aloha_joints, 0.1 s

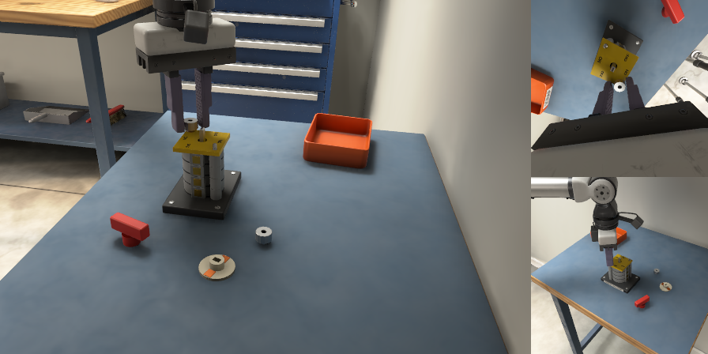R joints -24 95 89 105 85 89 -7, 673 -239 99, 0 0 -100, -96 -28 0, 24. Torso joints 613. Camera 627 -784 322, 23 84 -49, 97 -25 3
[-0.415, 1.660, 1.561, 1.831, 1.484, 1.554, -0.124, 0.22, 0.613]

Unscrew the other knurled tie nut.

[-0.414, 1.639, 1.544, 1.830, 1.499, 1.575, 0.399, 0.22, 0.613]
